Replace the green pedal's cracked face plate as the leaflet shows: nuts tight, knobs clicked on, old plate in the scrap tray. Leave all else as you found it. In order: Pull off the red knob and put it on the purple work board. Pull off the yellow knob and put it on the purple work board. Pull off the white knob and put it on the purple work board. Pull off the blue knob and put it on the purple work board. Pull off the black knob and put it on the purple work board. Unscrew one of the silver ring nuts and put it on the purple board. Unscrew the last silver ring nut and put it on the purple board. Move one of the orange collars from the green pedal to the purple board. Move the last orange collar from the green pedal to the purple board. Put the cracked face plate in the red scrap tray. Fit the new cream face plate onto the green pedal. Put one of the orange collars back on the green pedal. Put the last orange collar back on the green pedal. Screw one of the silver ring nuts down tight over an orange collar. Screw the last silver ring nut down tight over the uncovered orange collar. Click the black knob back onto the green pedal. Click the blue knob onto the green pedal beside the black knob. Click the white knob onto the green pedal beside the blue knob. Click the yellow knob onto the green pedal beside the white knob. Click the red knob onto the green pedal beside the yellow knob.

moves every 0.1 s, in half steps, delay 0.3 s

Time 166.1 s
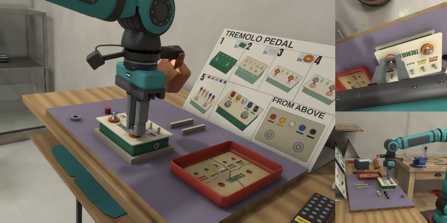C520 R490562385500600500451500587022

R499496498500638500500
R499496498500638500500
R499496498500638500500
R499496498500638500500
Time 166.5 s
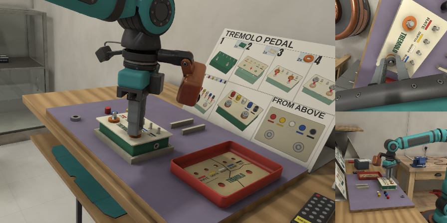C520 R490563385500600500533500594022

R499496498500638500500
R499496498500634500500
R499496498500604500500
R500496500500568500500
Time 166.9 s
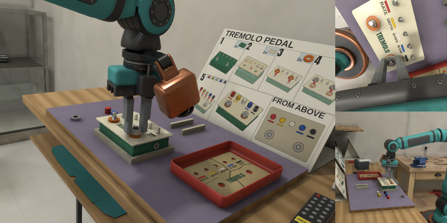C520 R490563385500600500592500539022

R500496500500534500500
hold
hold
hold
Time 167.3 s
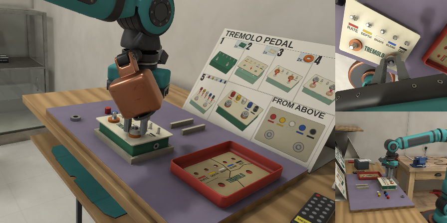C520 R490563385500600500597500474022

hold
R497496500500500500513
hold
hold
hold
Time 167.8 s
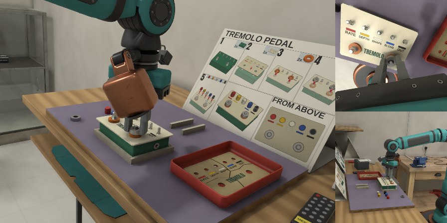C520 R490563385500600500595500469022

R499498498500476500500
R499498498500432500500
R499498498500392500500
R499498498500372500500
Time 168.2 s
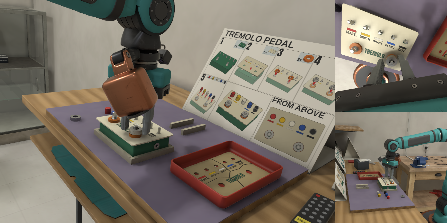C520 R490562386500600500595500469035

R499498498500364500500
R499498498502362499500
R499498498502362499500
R497498497502364499500
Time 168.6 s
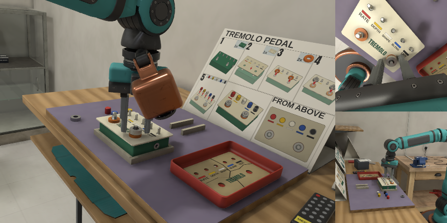C520 R490562386500600500598500520035

R499498498500364500500
R499498498500364500500
R499498498500362500500
R499498498500362500500
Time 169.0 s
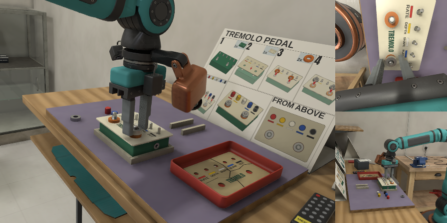C520 R490562386500600500551500586035

R499498498500362500500
R500498497500364500500
R500498497501364502500
R499496498501364502500
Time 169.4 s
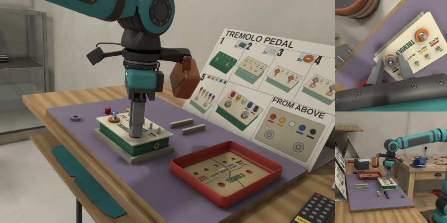C520 R490562386500600500471500596035

R499498498501362502500
R499498498500362500500
R499498498500362500500
R499498498500364500500
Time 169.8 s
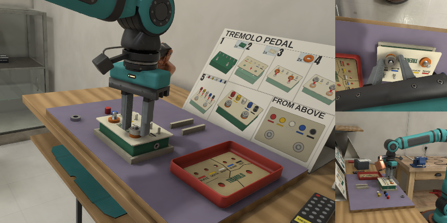C520 R490562385500600500410500543035

R499498498501364502500
R499498498500364500500
R499498498500362500500
R499498498500362500500
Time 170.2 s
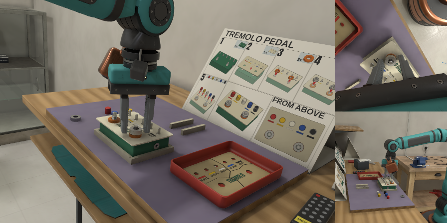C520 R490562386500600500407500463035

R499498498500362500500
R500498500500364500500
R499496498500382500500
R499496498500414500500
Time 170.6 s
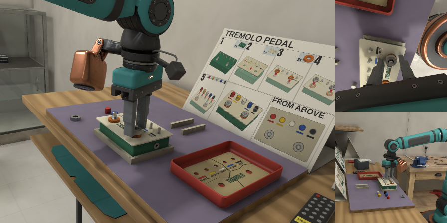C520 R490563385500600500465500406035

R499498498499450498500
hold
hold
hold
